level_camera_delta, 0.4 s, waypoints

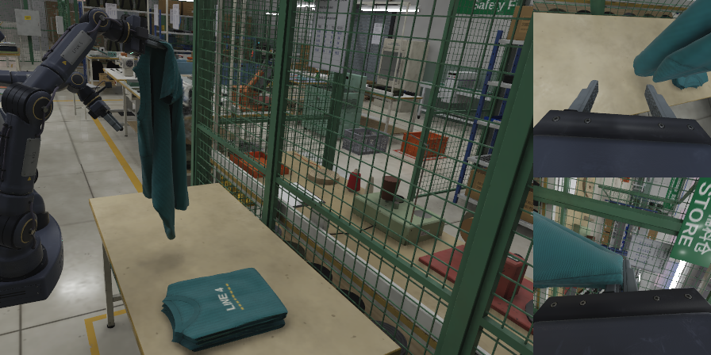R -336 89 1404, 71 24 66, -3 -93 37, 3. L -561 430 1589, 67 74 3, 24 -18 -95, 74. Base. Camera 904, 3 35 94, 100 -8 0

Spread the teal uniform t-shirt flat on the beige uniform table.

R499496502499499497499 L502522465513531491500
